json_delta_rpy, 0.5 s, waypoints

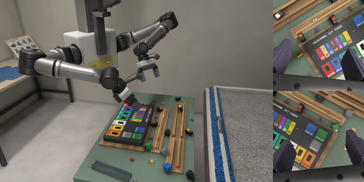R 576 -188 238, 22 53 -82, 93 -37 1, 94. L 445 87 244, 50 -8 -86, -18 -98 -1, 94. Base. Camera 1178 -766 705, -63 64 -44, 72 70 -2

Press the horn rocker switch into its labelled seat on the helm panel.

{"right": {"position": {"x": 88.0, "y": 58.3, "z": 75.2}, "rotation": {"roll": 12.2, "pitch": -4.6, "yaw": -26.1}}, "left": {"position": {"x": 102.9, "y": 50.5, "z": 72.7}, "rotation": {"roll": -3.2, "pitch": -13.4, "yaw": 30.7}}, "base": {"forward": 0.1, "left": 0.1, "turn_left": 0.0}}
